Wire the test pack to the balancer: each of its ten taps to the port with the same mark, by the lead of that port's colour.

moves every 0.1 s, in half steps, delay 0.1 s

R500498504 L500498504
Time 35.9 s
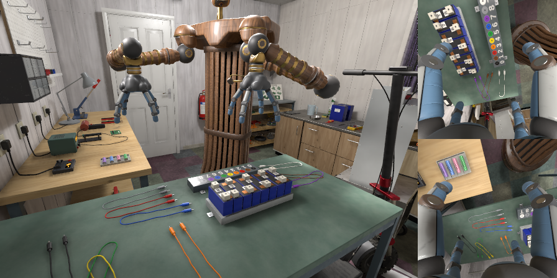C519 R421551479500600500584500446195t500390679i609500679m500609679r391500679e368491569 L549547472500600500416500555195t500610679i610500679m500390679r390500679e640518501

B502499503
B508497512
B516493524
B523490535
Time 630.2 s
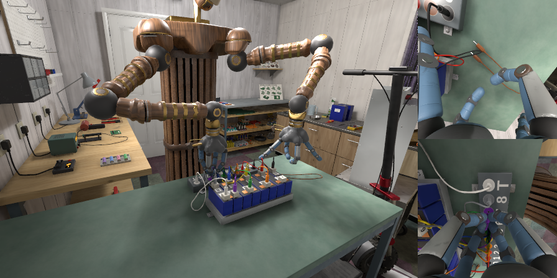C519 R506612462500600500530500595006t500485679i515500679m501511678r489502678e409528426 L602607481500600500501500600024t500522663i643500660m500478663r357500660e647469547

R498510500t500519488i472500482m499475483r525498483
Rt500520488i471500481m499474482r527498482
hold
R498508502
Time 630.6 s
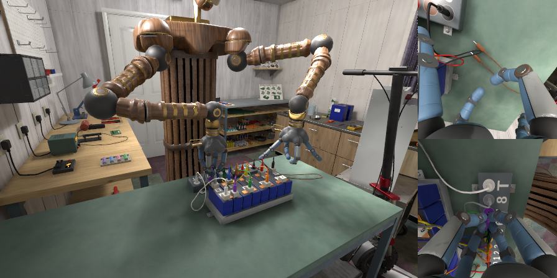C519 R506612462500600500530500595006t500486679i515500679m501511678r489502678e409529426 L602607480500600500501500600024t500522663i643500660m500478663r357500660e647469546

R498502502
R498498502
R494496502
R492496504t500518489i474500483m499477485r523498484
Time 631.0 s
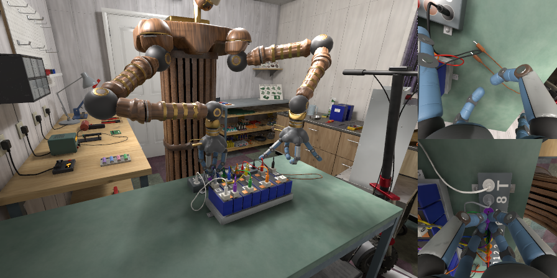C519 R506612462500600500530500595006t500485679i515500679m501511678r489502678e409528426 L602607480500600500501500600024t500522663i643500660m500478663r357500660e647469546

R492500506t500515491i479500487m499481488r519498488
R494504506
R496508504
R498510502t500516491i477500486m499480487r520498487
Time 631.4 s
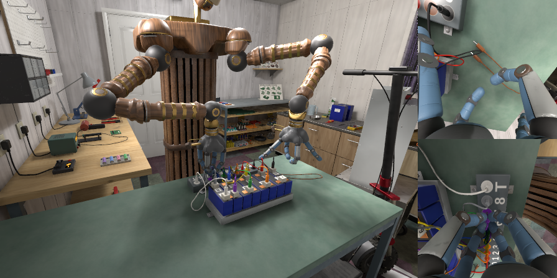C519 R505612463501600500530500595007t500485679i515500679m501512678r489502678e408529426 L602607480500600500501500600024t500522663i643500660m500478663r357500660e647469547

Rt500518490i474500484m499477485r523498485
Rt500519488i472500482m499475483r525498483
Rt500520488i471500481m499474482r527498482
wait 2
R500508502
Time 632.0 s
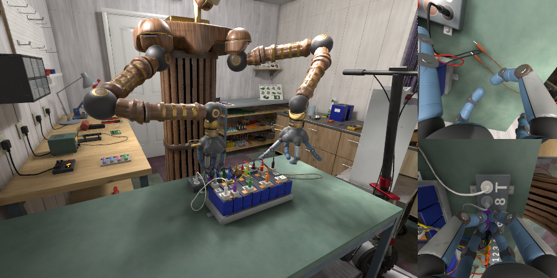C519 R505613463500600499530500595006t500486679i515500679m501511678r490502678e408529427 L602607480500600500501500600024t500522663i643500660m500478663r357500660e647469546

R502514500
R502520500
R502524500
R500530502
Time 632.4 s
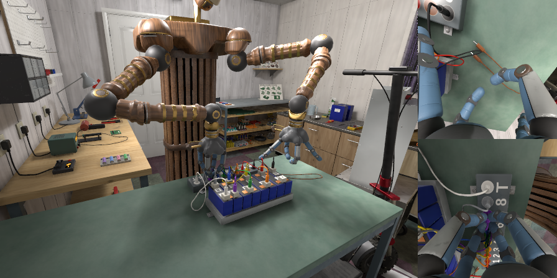C519 R505615462500600499531500595006t500486679i515500679m501511678r490502678e408530427 L602607480500600500501500600024t500522663i643500660m500478663r357500660e647469546

R500532502
R500530502
hold
hold
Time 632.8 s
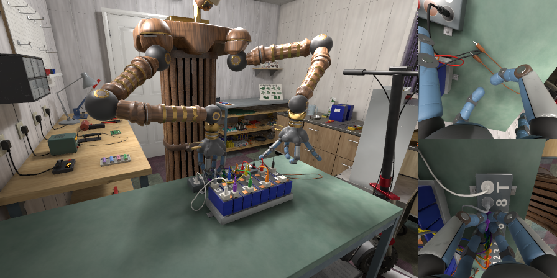C519 R505616462500600499531501595006t500486679i515500679m501511677r490501678e408530427 L602607481500600500501500600024t500522663i643500660m500478663r357500660e647470546

R498518502
R498508502
R498504502
R498500502
R500498502
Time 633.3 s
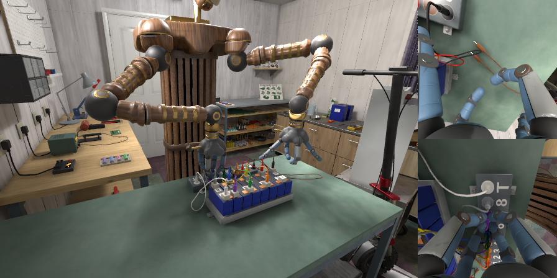C519 R505616462500600500530500595006t500486679i515500679m501511678r490501678e408530427 L602607480500600500501500600024t500522663i643500660m500478663r357500660e647470546

R500498502
hold
Rt500518489i474500483m499477485r523499484
Rt500515491i478500487m499481488r518499488
hold
Rm499482489 L498494502
R498502502t500509494i485500491m499489493r511499492 L504472502500494500500
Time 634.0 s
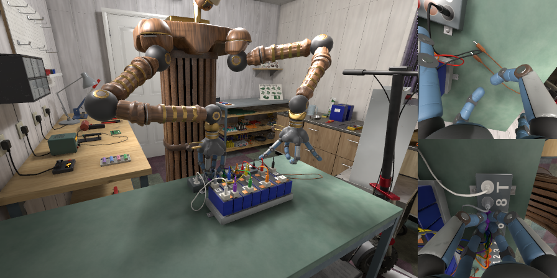C519 R505616462500600500531500595007t500485679i515500679m501511678r490501678e408530427 L602607480500600500501500600024t500522663i643500660m500478663r357500660e647469547

R498504502t500498498i499500497m499503498r497499498 L512446503500484500500
Rt500491499i508500499m499512500r487499500 L522428505500464500500e512480549
R500500500t500490500i510500500m499514501r486499501 L532422506500444500500e513480557
R500484500t500491501i510500501m499513503r486499503 L540426506500436500500
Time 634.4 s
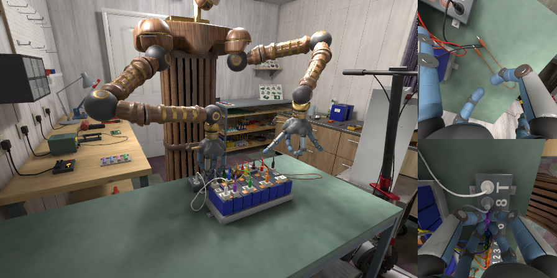C519 R505616462500600500530500595017t500480678i518500678m500517677r484501677e408530427 L606594481500600500480500598024t500522663i643500660m500478663r357500660e648464553

R498466502t500497501i505500501m500506502r494499502 L546436506500438500500
R498458502m500501501 L560476507500442500500
R498456500t500501500i499500500 L572518509500446500500e509514526
R498440500r501500500 L574542509500442500500e509526512
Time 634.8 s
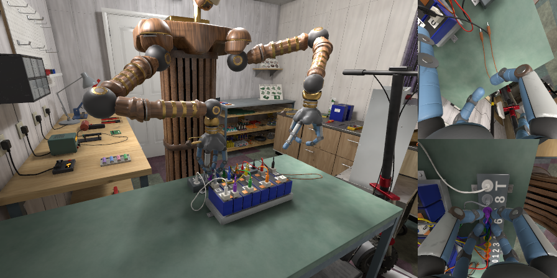C519 R505609463501600500530500595031t500475679i526500679m500526679r475500679e408528426 L618586483500600500438500579024t500522663i643500660m500478663r357500660e649458564

R498422500 L574546509500434500500e511534512
R496410500 L574550509500432498500e513544513
R494406498 L577554510500434498500e510546510
R488402491e491440486 L572552509498438498500e506542508
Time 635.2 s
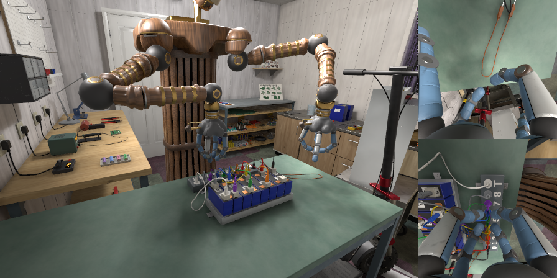C519 R505591462501600499530500595030t500475679i525500679m500525679r475500679e408520423 L635597484500600500408500539024t500522663i643500660m500478663r357500660e651465568

R481402481 L562544509498446498500e506536502
R479418481 L544532506500460498500e504530498
R483442485 L530522505500474498500
R490468490 L512510503500488498500
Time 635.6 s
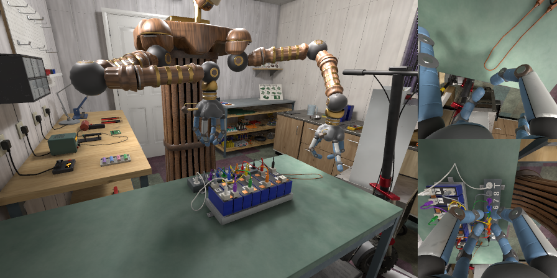C519 R502572459501600499530500595030t500475679i525500679m500525679r475500679e405507421 L648606486500600500400500503024t500522663i643500660m500478663r357500660e653473570

L502500502
hold
hold
hold
hold
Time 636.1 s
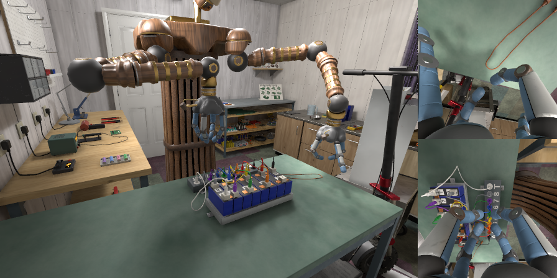C519 R501570458500600500530500595030t500475679i525500679m500525679r475500679e404505421 L649607486500600500400500500024t500522663i643500660m500478663r357500660e653474571

R494500500 L496498500
L494496498
hold
R496500500
hold
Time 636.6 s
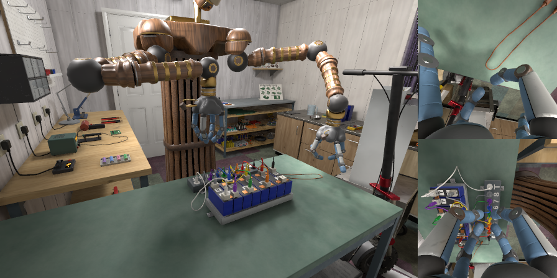C519 R501570458500600500530500595030t500475679i525500679m500525679r475500679e403505421 L649607486500600500400500500024t500522663i643500660m500478663r357500660e653474570

hold
L498528502
L498558502
L500570504498500500500e501550480
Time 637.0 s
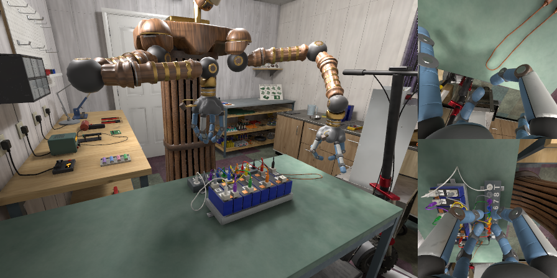C519 R501570457500600500530500595030t500475679i525500679m500525679r475500679e403505421 L649609486500600500400500500024t500522663i643500660m500478663r357500660e653476570

L500566502e504564496
L498556502e502576508
L498546502
L498536502
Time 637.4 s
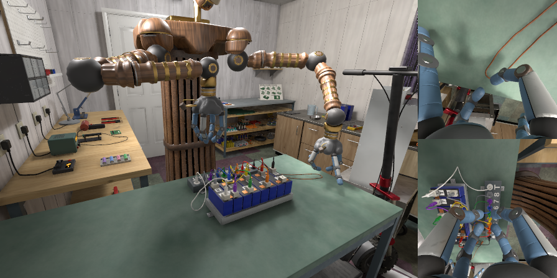C519 R501570457500600500530500595030t500475679i525500679m500525679r475500679e403505421 L649624486500600500400500500024t500522663i643500660m500478663r357500660e654489570

L496524500
L496518502
L498514502
L498506500
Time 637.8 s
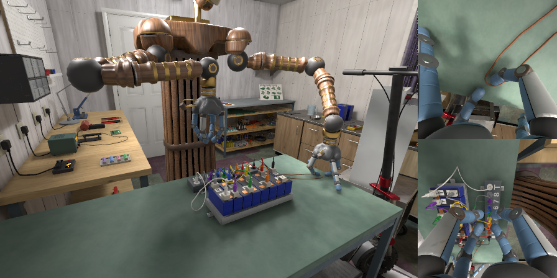C519 R501570457500600500530500595030t500475679i525500679m500525679r475500679e403505421 L649631486500600500400500500024t500522663i643500660m500478663r357500660e653495569

R498498502 L498500500
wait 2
Lt500497500i503500497m500503500r497500497
Lt500495500m500505500
hold
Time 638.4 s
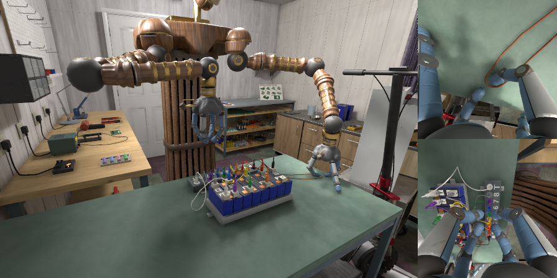C519 R501570457500600500530500595030t500475679i525500679m500525679r475500679e403505421 L649632486500600499400500500023t500521663i643500660m500479663r357500660e653496569

Lt500495500m500505500
Lt500496500m500505500
Lt500496501
Lt500496501m500504501
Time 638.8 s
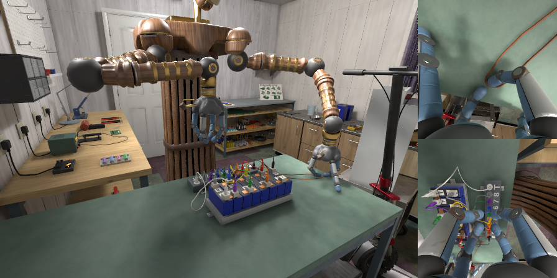C519 R501570457500600500531500595030t500475679i525500679m500525679r475500679e403505421 L649632486500600499400500500010t500515662i643500661m500485662r358500661e653496569

Lt500496501m500504501
L498500502t500496500m500504500
Lt500495500m500505500
Lt500500499m500501500
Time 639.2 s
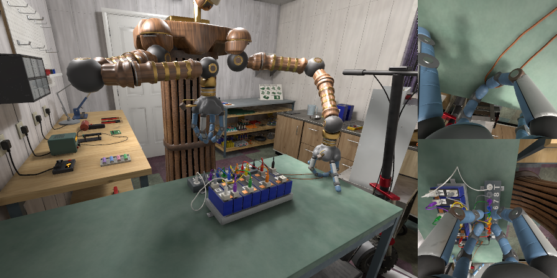C519 R501570457500600500530500595030t500475679i525500679m500525679r475500679e403505421 L649632486500600499400500500000t500509663i643500661m500490663r358500661e653496569

Lt500497498i501500499m500506496r498500498
Lt500493494i498500502m500512491r502500502
Lt500490493i494500505m500515488r506500505
Li492500506r508500506
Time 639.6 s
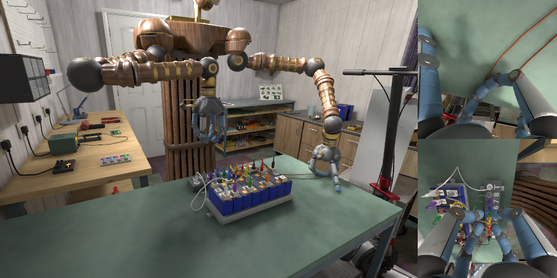C519 R501570457500600500530500595030t500475679i525500679m500525679r475500679e403505421 L649632486500600499400500500000t500507662i639500663m500492662r361500663e653496569

Li491500506r508500506
Li492500506r508500506
L498500500500498500500i492500506r508500506
Li492500505
L498500502i493499505
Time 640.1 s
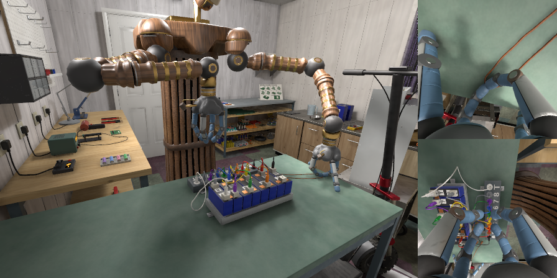C519 R501570457500600500530500595030t500475679i525500679m500525679r475500679e403505421 L649631486500600499400500500000t500507662i636501666m500492662r363499665e653496569

L496490502r507501505
L496478502i492499505
L498466500i495500503
L500456500e502468502
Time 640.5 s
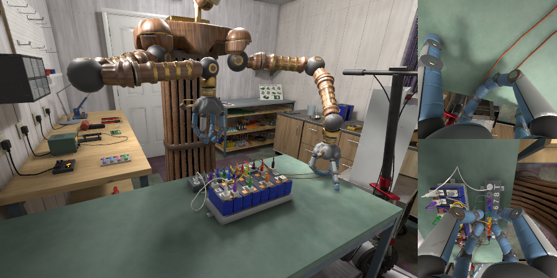C519 R501570457500600500531500595030t500475679i525500679m500525679r475500679e403505421 L649628487500600500400500500000t500507662i628500671m500492662r370500670e653495570

L498446502i496500502r502500501
L496436500i495500503
L498432500i495500503r502500501
L498436502i496500502r503500502e500460504
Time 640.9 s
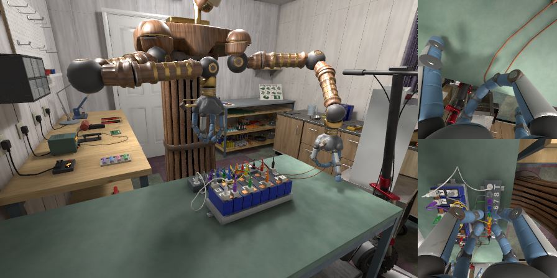C519 R501569457500600500531500595030t500475679i525500679m500525679r475500679e403506421 L649616486501600499400501500000t500507662i624500674m500492662r372500671e654486572

L498438502r504500502e498456502
L498436500
L496438502i498500501
L498434500i497500501r503500501
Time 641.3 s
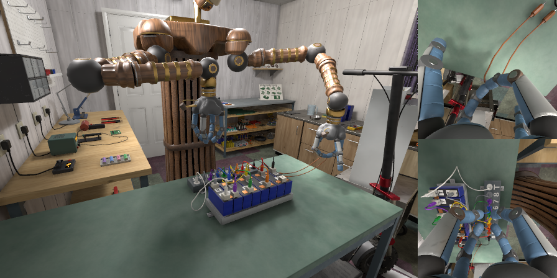C519 R501570457500600500530500595030t500475679i525500679m500525679r475500679e403505421 L649602487500600499400500500000t500507662i621500675m500492662r376500674e654477575

L494436502r504500502e496466506
L494436502r504500502e494460502
L492436500i497500501r504500502e494464504
L488438501e492464502
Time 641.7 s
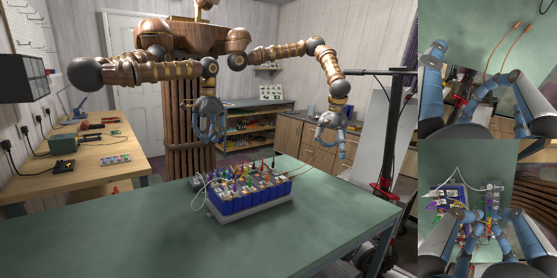C519 R501570457500600500530500595030t500475679i525500679m500525679r475500679e403505421 L649588487500600499400500500000t500507662i618500676m500492662r380500675e652467578

L488436501r503500501
L486436503
L484438503r502500501
L482438501
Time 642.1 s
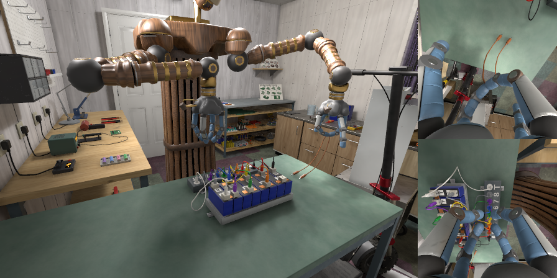C519 R501570457500600500530500595030t500475679i525500679m500525679r475500679e403505421 L646574487501600499400501500000t500507662i616500677m500492662r383500677e650458581

L480438501e498492510
L480438501e501500512
L480440501e498496510
L480440501e502510510
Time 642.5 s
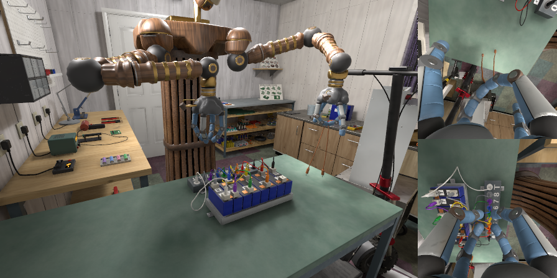C519 R501570457500600500530500595030t500475679i525500679m500525679r475500679e403505421 L642561487500600499400500500000t500507662i615500677m500492662r384500677e649454585

L482444501e502508508
L484454501e498492500
L488474501
hold
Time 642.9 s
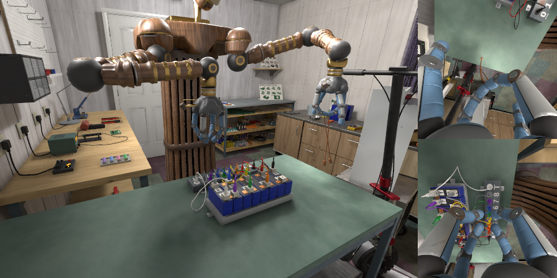C519 R501570457500600500530500595030t500475679i525500679m500525679r475500679e403505421 L639550487500600499400500500000t500507662i615500677m500492662r384500677e649453588

L498498502
hold
L498498502
hold
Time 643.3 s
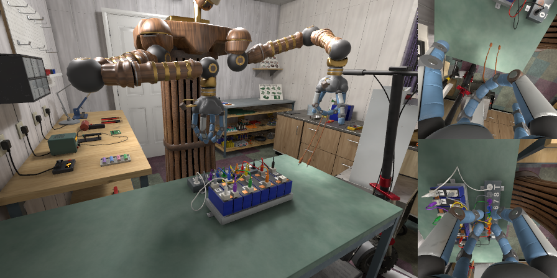C519 R501570457500600500530500595030t500475679i525500679m500525679r475500679e403505421 L639550487500600499400500500000t500507662i615500677m500492662r384500677e649452588

hold
hold
hold
hold
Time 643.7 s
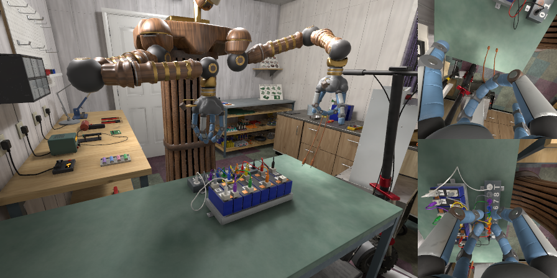C519 R501570457500600500530500595030t500475679i525500679m500525679r475500679e403505421 L639550487500600499400500500000t500507662i615500677m500492662r384500677e649452588

hold
hold
hold
hold
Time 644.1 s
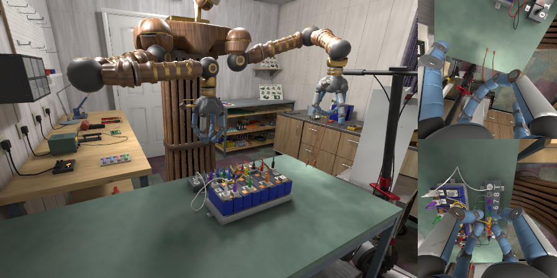C519 R501570457500600500530500595030t500475679i525500679m500525679r475500679e403505421 L639550487500600499400500500000t500507662i615500677m500492662r384500677e649452588

hold
hold
hold
hold
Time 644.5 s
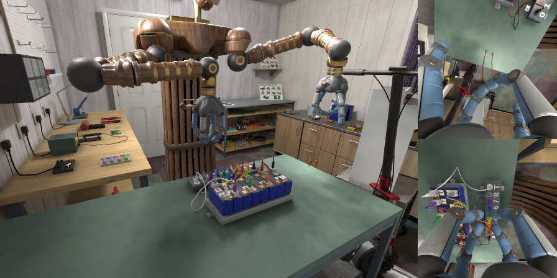C519 R501570457500600500530500595030t500475679i525500679m500525679r475500679e403505421 L639550487500600499400500500000t500507662i615500677m500492662r384500677e649452588

hold
hold
hold
hold
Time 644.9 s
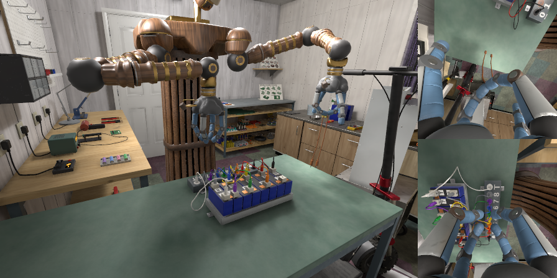C519 R501570457500600500530500595030t500475679i525500679m500525679r475500679e403505421 L639550487500600499400500500000t500507662i615500677m500492662r384500677e649452588

hold
hold
hold
hold
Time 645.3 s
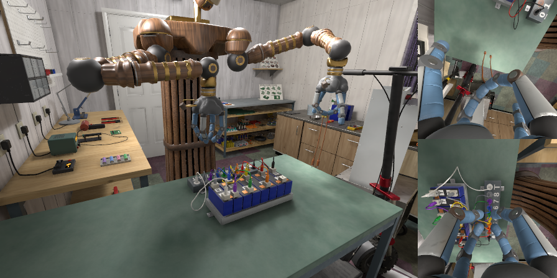C519 R501570457500600500530500595030t500475679i525500679m500525679r475500679e403505421 L639550487500600499400500500000t500507662i615500677m500492662r384500677e649452588

hold
hold
hold
hold
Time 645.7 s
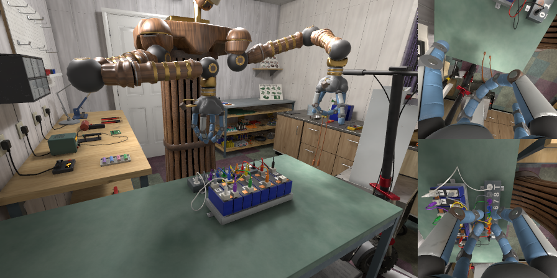C519 R501570457500600500530500595030t500475679i525500679m500525679r475500679e403505421 L639550487500600499400500500000t500507662i615500677m500492662r384500677e649452588

hold
hold
hold
hold
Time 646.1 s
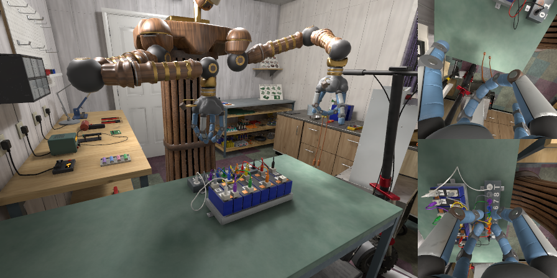C519 R501570457500600500530500595030t500475679i525500679m500525679r475500679e403505421 L639550487500600499400500500000t500507662i615500677m500492662r384500677e649452588

hold
hold
hold
hold
L496498496500518500500
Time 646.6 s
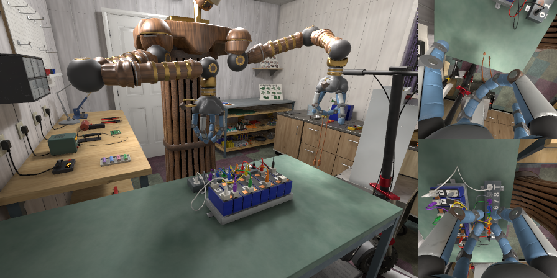C519 R501570457500600500530500595030t500475679i525500679m500525679r475500679e403505421 L639550487500600499400500500000t500507662i615500677m500492662r384500677e649452588

L493500488500536500500
L491500482500550500500e505516474
L489502480500562500500e505518474
L487502481500566498500e507524474
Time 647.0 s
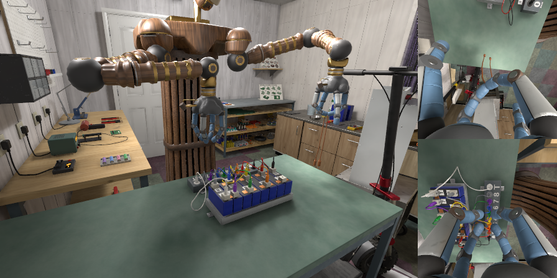C519 R501570457500600500530500595030t500475679i525500679m500525679r475500679e403505421 L638550484500600499403500524000t500507662i615500677m500492662r384500677e649455586

L487500481500566498500e507524472
L487500479500568500500e505520470
L489502480500568500500e505524470
L489500480500566500500e505524472
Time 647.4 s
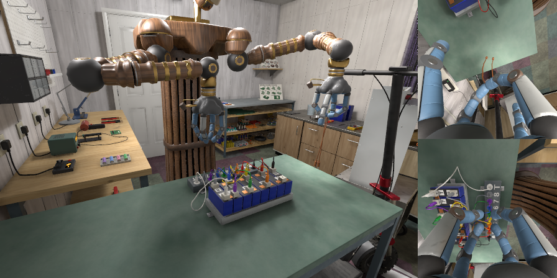C519 R501570457500600500530500595030t500475679i525500679m500525679r475500679e403505421 L636551479500600500428500569000t500507662i615500677m500492662r384500677e651459581

L489500478500566500500e503520470
L489502478500568500500e503520470
L489502480500568498500e503522472
L489502480500566498500e501518470
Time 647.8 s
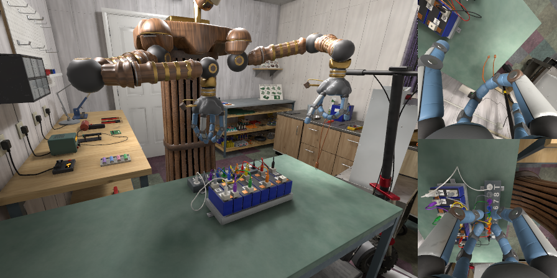C519 R501570457500600500531500595030t500475679i525500679m500525679r475500679e403505421 L635552474499600500472500596000t500507662i615500677m500492662r384500677e652463576

L489504482500560500500e501518474
L491504488500546500500e501516480
L494508492500530500500e501514484
L496512496500514500500
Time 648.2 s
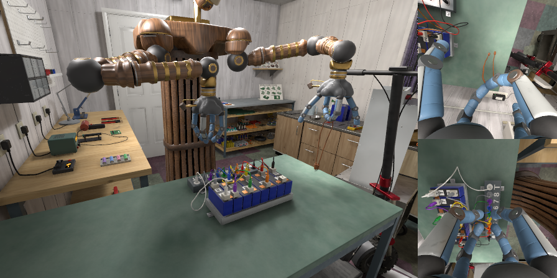C519 R501570457500600500530500595030t500475679i525500679m500525679r475500679e403505421 L633553470500600500516500599000t500507662i615500677m500492662r384500677e652467572

L496516498
L496518500
L498520500
L496526494
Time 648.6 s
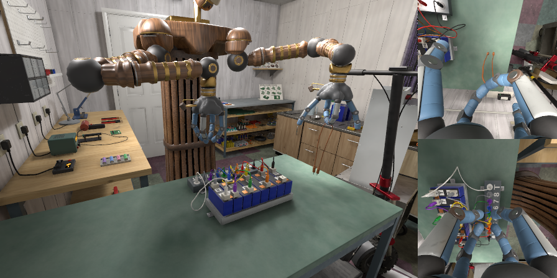C519 R501570457500600500530500595030t500475679i525500679m500525679r475500679e403505421 L633557469500600500523500597000t500507662i615500677m500492662r384500677e652469571

L493532488
L493540482e499524470
L493544478e499528470
L491546476e496528464
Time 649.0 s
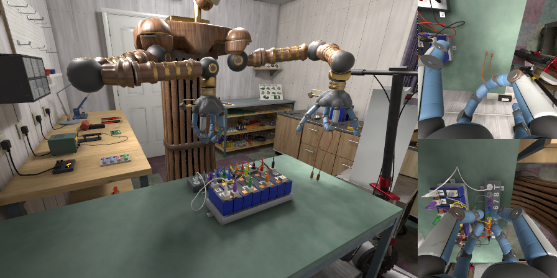C519 R501570457500600500530500595030t500475679i525500679m500525679r475500679e403505421 L632564467500600501522500597000t500507662i615500677m500492662r384500677e653474567

L491546474
L489548469
L488552461
L488558459
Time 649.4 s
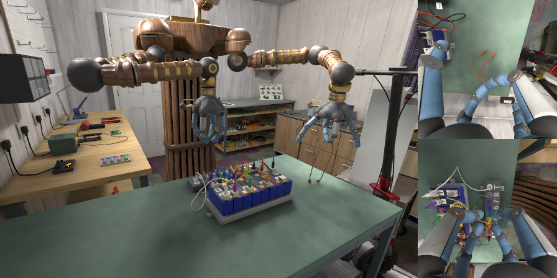C519 R501570457500600500530500595030t500475679i525500679m500525679r475500679e403505421 L631575460499600501522499597000t500507662i615500677m500492662r384500677e652481560

L486556457e485536445
L486554455
L486556453
L486556453
